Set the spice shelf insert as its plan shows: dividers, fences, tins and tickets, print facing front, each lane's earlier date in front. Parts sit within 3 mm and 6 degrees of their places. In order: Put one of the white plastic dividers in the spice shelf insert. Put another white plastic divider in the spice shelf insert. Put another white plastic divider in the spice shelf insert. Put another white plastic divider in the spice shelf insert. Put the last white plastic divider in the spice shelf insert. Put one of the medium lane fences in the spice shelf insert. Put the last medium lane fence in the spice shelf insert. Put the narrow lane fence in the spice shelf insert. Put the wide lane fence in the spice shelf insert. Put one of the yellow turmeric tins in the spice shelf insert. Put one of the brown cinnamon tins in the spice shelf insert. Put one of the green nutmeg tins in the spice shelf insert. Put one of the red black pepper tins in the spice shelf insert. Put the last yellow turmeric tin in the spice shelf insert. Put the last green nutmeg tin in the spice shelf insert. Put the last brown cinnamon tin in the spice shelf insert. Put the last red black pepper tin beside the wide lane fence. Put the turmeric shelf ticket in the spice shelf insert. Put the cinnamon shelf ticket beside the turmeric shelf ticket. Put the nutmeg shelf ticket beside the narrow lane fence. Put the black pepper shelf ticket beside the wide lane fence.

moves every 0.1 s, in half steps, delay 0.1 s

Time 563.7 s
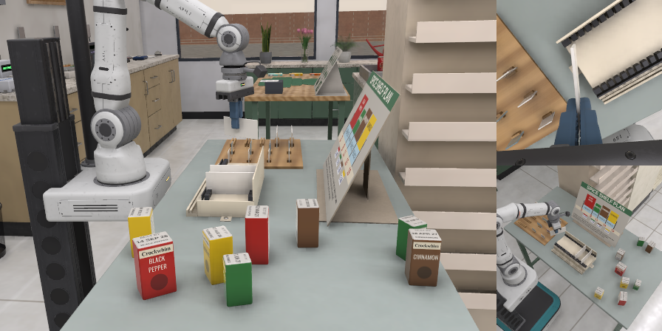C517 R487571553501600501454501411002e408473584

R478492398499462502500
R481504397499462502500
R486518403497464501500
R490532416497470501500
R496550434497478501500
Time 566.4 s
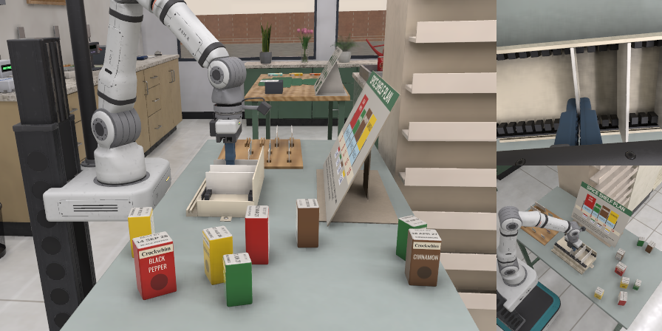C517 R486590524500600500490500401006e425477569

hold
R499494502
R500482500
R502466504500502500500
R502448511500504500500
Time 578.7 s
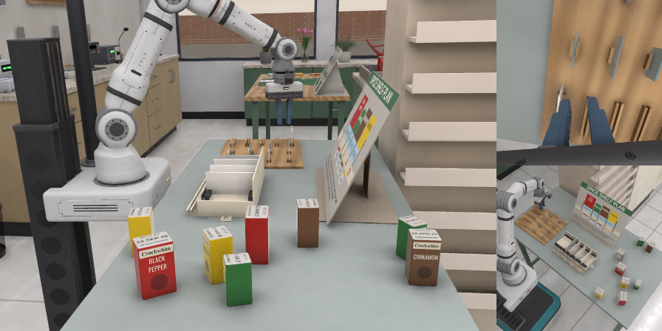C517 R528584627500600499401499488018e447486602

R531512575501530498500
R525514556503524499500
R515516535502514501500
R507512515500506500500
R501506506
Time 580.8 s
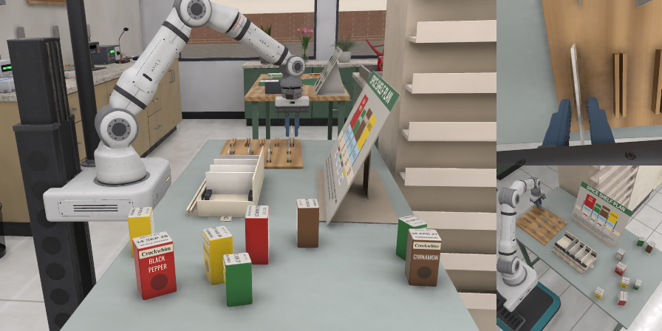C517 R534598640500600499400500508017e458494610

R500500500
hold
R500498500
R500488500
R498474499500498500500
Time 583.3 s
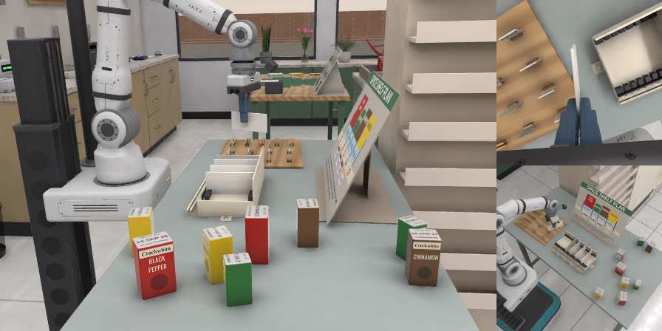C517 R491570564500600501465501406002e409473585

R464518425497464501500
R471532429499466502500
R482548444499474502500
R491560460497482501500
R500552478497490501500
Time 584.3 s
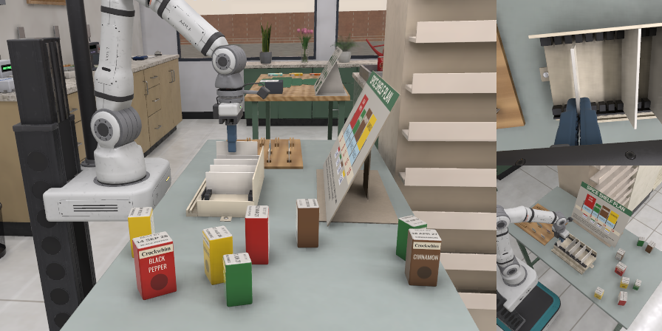C517 R486585549500600500489500401002e415474580

R507502500
R513504499
R514510497
R510512500
R504514501
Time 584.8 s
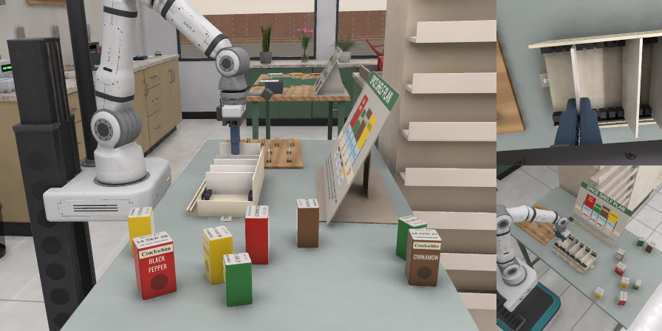C517 R488587549499600500489500401002e418475579

R502516501
R500516500
R500514500
hold
hold
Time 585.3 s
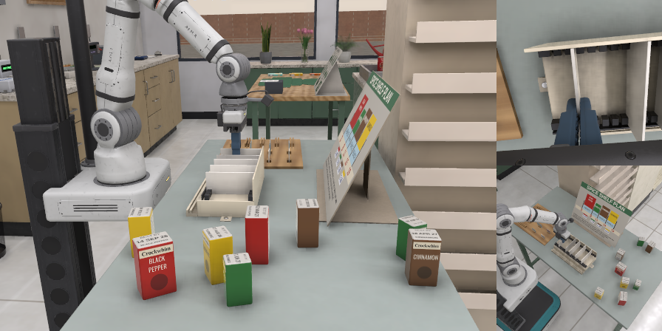C517 R489590549500600500489500401002e420475579

R500504500500500500511
hold
hold
R500500500
R500498500
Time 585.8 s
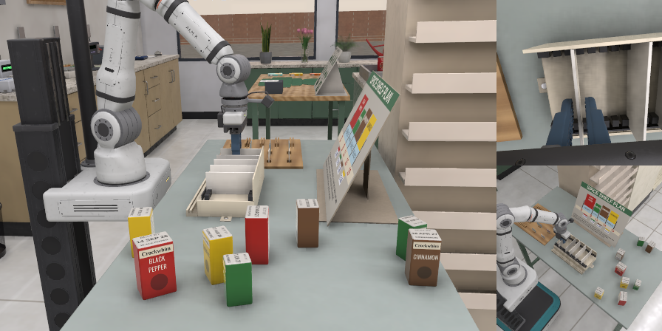C517 R489590549500600500489500401013e420475578

R500488500
R502474501
R505456506500504500500
R510446517500512500505
R519462532500524500500
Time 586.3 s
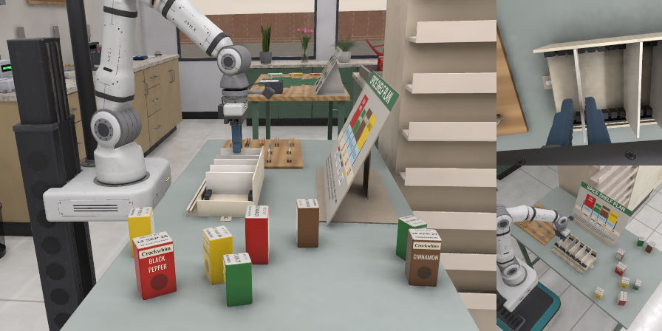C517 R490580551500600499483499401015e416474581

R530488545502534501500
R535504551502538501500
R536506554501538498500
R534506553501538498500
R534508553500540500500
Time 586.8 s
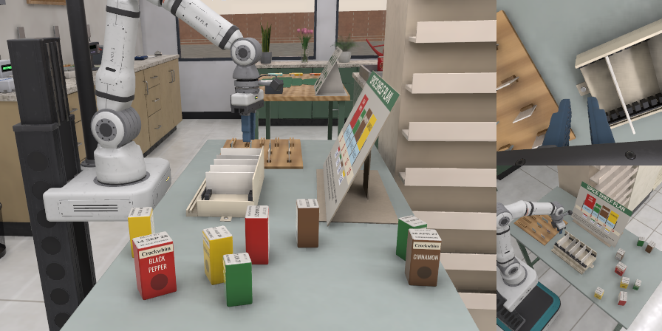C517 R499581564500600500453500412018e421475582

R537508552500540500500
R534508553501538498500
R534508553501538498500
R534508553503540499500
R534508553502540501500
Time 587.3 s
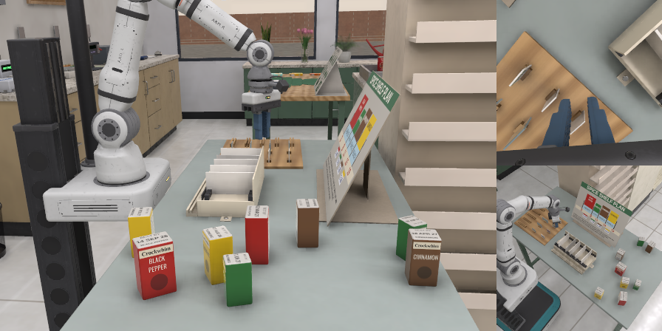C517 R509584580500600500421500438018e429477585

R535508551500538500500
R536508554500538500500
R534508553501538498500
R534508553501538498500
R534508553501540498500
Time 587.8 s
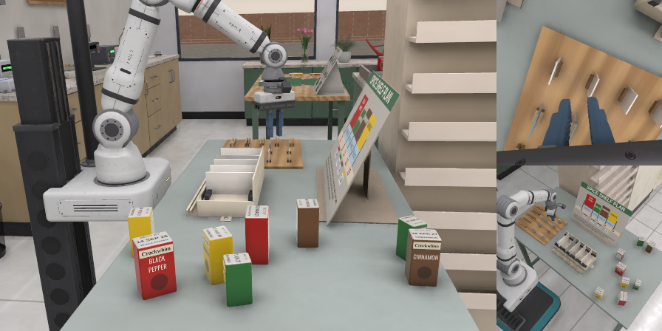C517 R518586592500600499406499466018e438480589

R536508554500540500500
R535510551500538500500
R533512547501536498500
R528514544501532498500
R520516531500524500500
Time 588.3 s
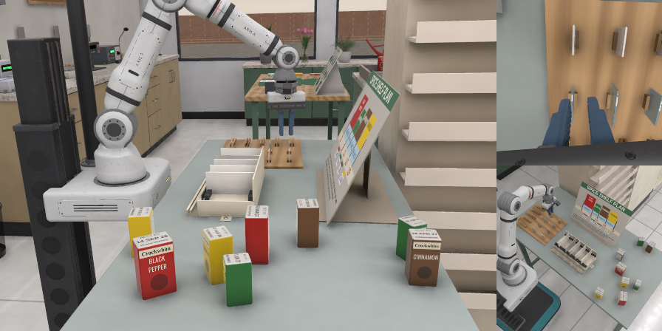C517 R527589606500600499400500501018e447484594

R514516519500514500500
R506510509
hold
hold
hold
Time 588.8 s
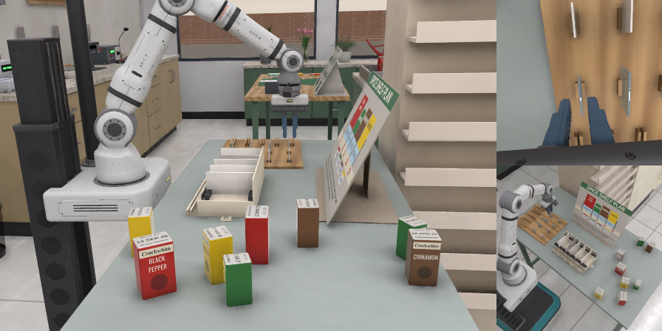C517 R529591608500600499400500507018e449486595

R498504499
R498508499
R498518499
R497524501
R499528502
R500526500
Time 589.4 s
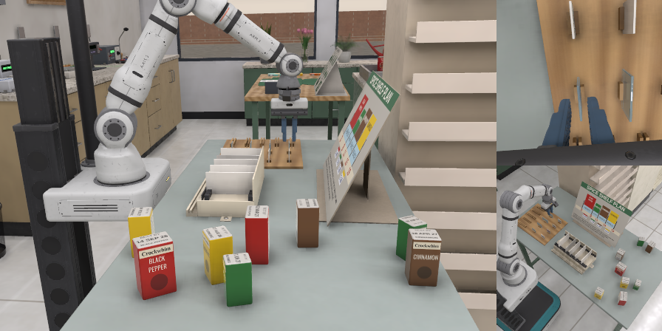C517 R529596608500600499400500507018e451487596

R500520500
R500512500
hold
hold
R500500500500502500482
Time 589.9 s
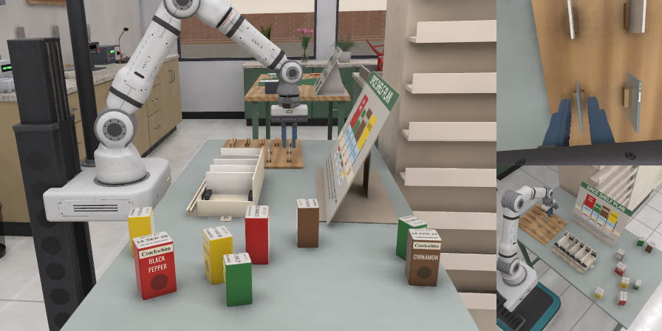C517 R529599608500600499400500507018e453488596

hold
hold
hold
R500498500
R500488500
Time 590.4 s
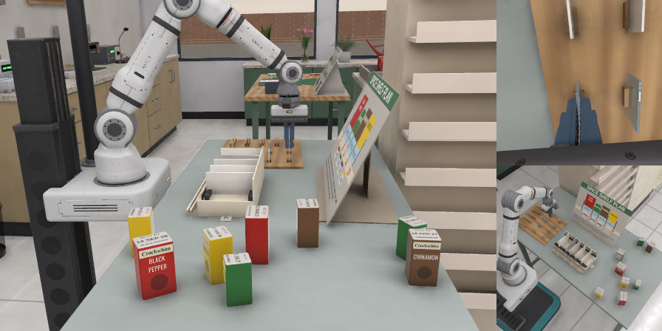C517 R529599608499600499400500508002e453488596

R498472499
R496448495
R495430487500498500500
R482422466500496500500
R471424444500494500500
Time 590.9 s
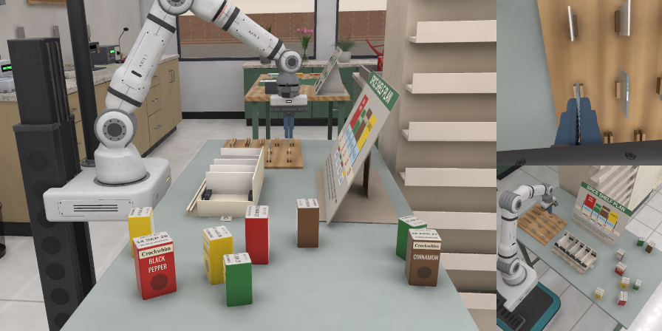C517 R528587606500600499400500507002e445483593

R461438422500492500500
R456458412500492500500
R452474407499492502500
R450482403499492502500
R450490403499492502500
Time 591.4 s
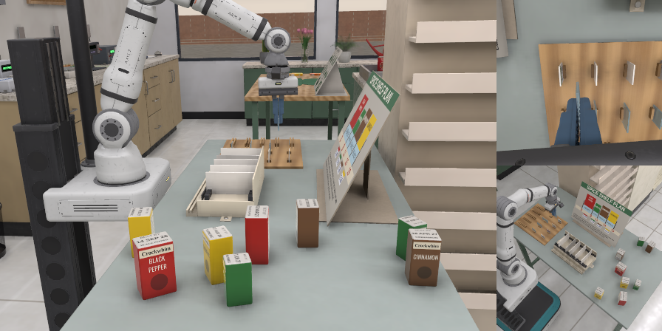C517 R515574581500600500400500499002e430477586

R450496403499490502500
R450498403500490500500
R451500401500492500500
R450502400497492501500
R451502401497490501500
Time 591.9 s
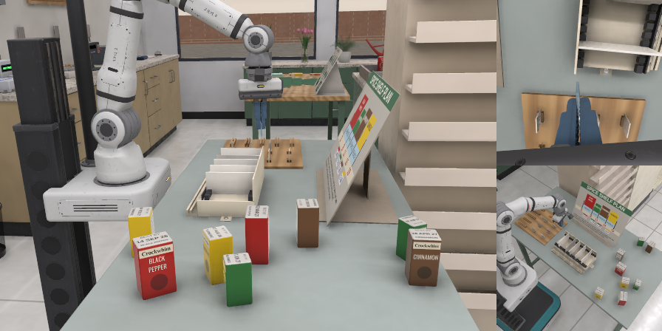C517 R501573555500600501400500490002e421475581

R450500403499490502500
R450500400499492502500
R450500400497492501500
R450500400497490501500
R451500401499490502500
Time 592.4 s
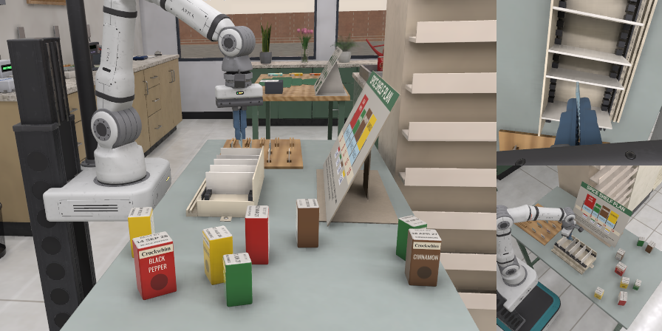C517 R489573531500600500402500483002e417475576

R453502402499490502500
R454506411499492502500
R460510424497494501500
R476514447497496501500
R486516471
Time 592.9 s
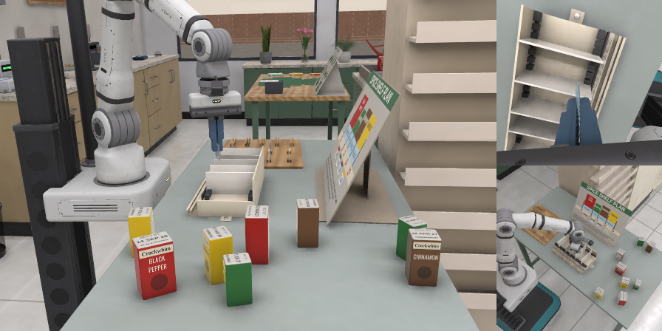C517 R477574509500600500403500475002e418476569

R495510489500498500500
R499504497
hold
hold
R496502502500512500500
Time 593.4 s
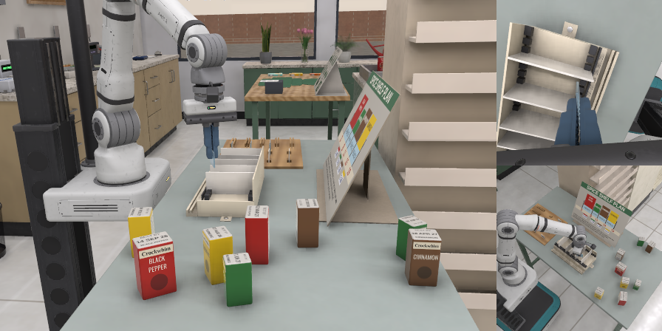C517 R476576506500600500403500475002e419476568

R493508503500524500500
R493514503500526500500
R495518504500524500500
R494522501500524500500
R494528498500522500500
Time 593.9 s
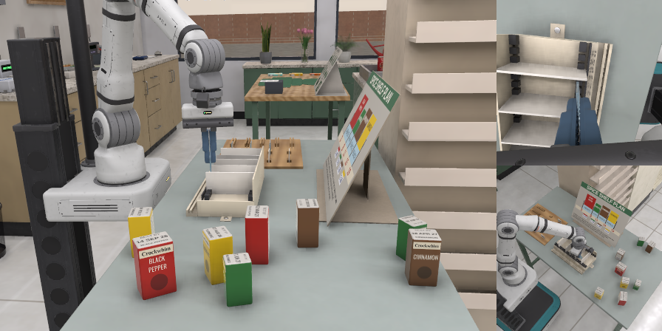C517 R474580507500600500400500496002e419477567

R494530498500522500500
R496528499500522500500
R496524499500514500500
R498520499
R500520500
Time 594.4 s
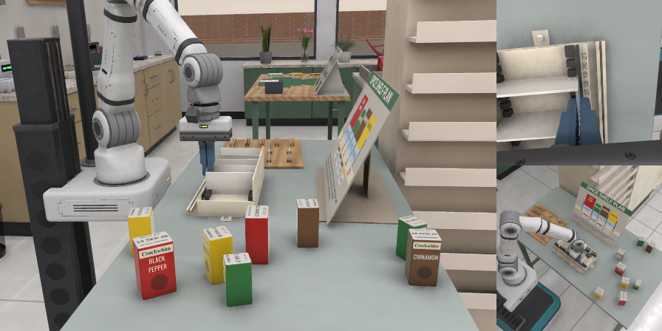C517 R473587507500600500401500511002e421478564

R500520500
R500518500
R500514500
R500508500
hold
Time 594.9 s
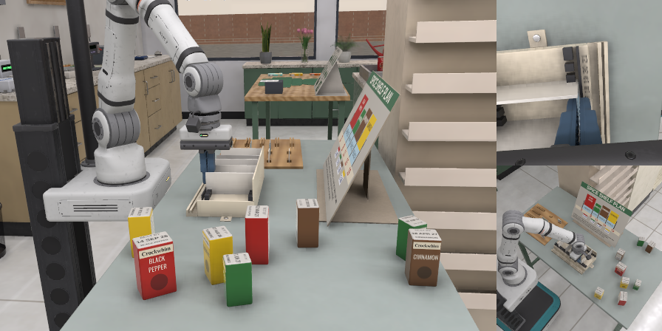C517 R473591507500600500401500511002e423478563

R500504500
hold
R500504500500500500511
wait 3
R500496500
R500488500
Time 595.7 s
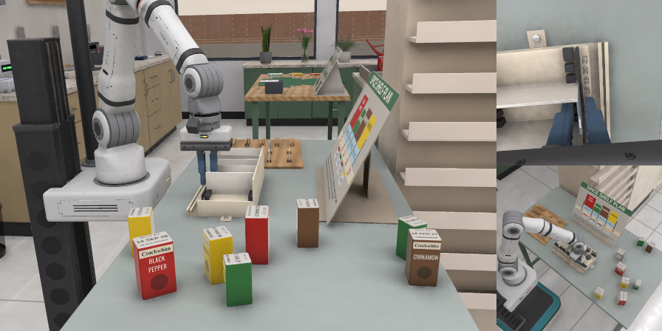C517 R473592507500600500401500511013e423478563

R500476500
R500454500
R501436506
R508438534
R517452567500500500505
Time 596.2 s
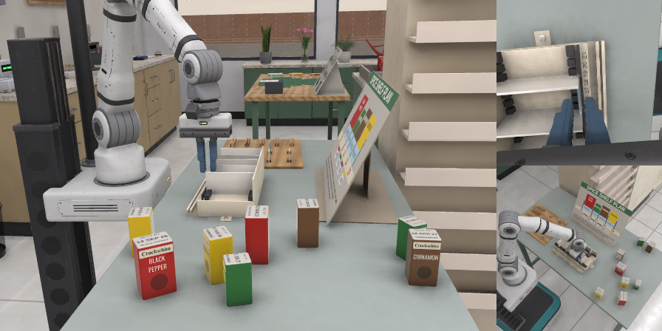C517 R474579509500600500401500511013e418476569

R521474590
R523492598502498501500
R525504602
R525508602
R525510602
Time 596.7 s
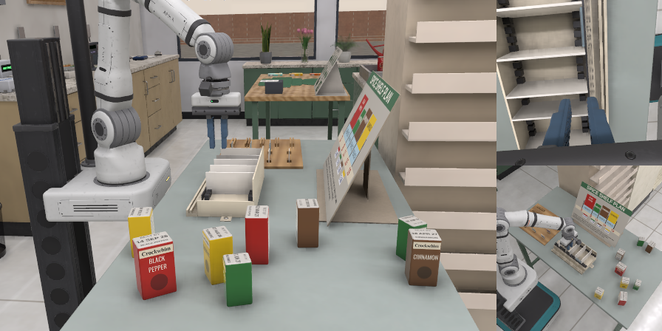C517 R480577533499600499400499510018e412474580

R525510602
R525510602501498498500
R525510602
R525510602
R524510603
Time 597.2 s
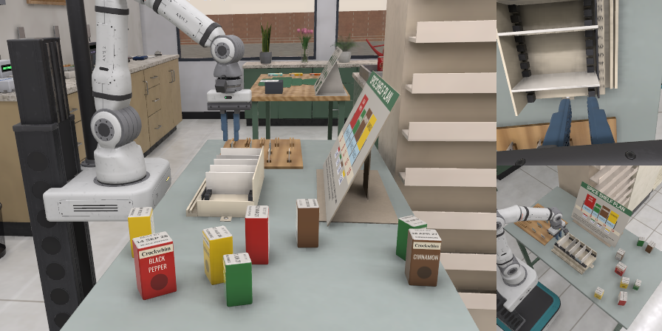C517 R486579560500600499400500509018e410473584

R522510602
R525510602
R525510602502498501500
R525512602
R525514602
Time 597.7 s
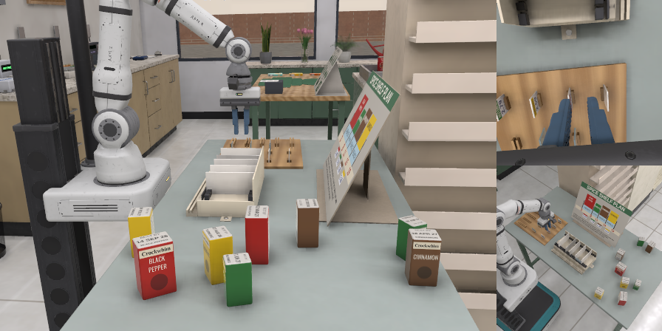C517 R494582590499600499400499508018e415474587

R525520597
R523530583
R518536566
R509534540501498498500
R503526517
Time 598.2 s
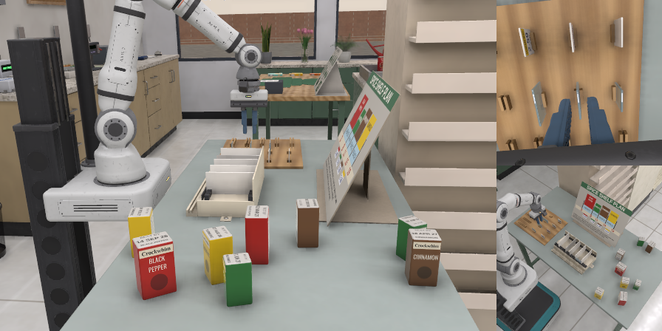C517 R499589610499600499400499507018e425476593

R502514504
hold
R500502500
hold
hold
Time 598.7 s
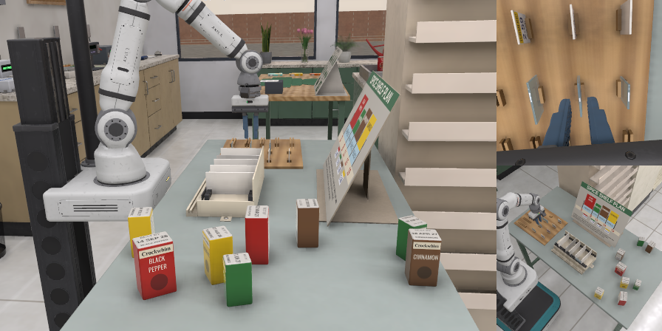C517 R499591610500600499400500507018e426477593

R500502500
R499508502
R499518502
R499524502
R500526500
R500526500
